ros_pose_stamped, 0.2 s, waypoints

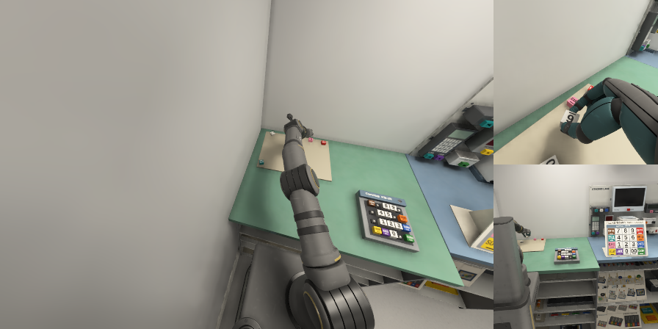R 745 72 63, 54 18 -82, 32 -95 0, 6, tips 12 26 104, 13 54 105, 5 36 57. Base. Camera 15 179 638, 62 16 -77, 26 -97 0
pose: {position: {x: 0.7448, y: 0.0721, z: 0.0628}, orientation: {x: -0.940, y: -0.157, z: -0.298, w: 0.049}}
gripper: {position: 0.0064}
thumb: {thumb_x: 0.0124, thumb_y: 0.0263, thumb_z: 0.1038}
index: {index_x: 0.0134, index_y: 0.0540, index_z: 0.1052}
middle: {middle_x: 0.0054, middle_y: 0.0364, middle_z: 0.0571}
base: {forward: 0.0000, left: 0.0000, turn_left: 0.000}

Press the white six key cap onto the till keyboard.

pose: {position: {x: 0.7083, y: 0.0357, z: 0.0832}, orientation: {x: -0.952, y: -0.061, z: -0.301, w: 0.022}}
gripper: {position: 0.0000}
thumb: {thumb_x: 0.0167, thumb_y: 0.0555, thumb_z: 0.0892}
index: {index_x: 0.0185, index_y: 0.0235, index_z: 0.0900}
middle: {middle_x: 0.0054, middle_y: 0.0364, middle_z: 0.0548}
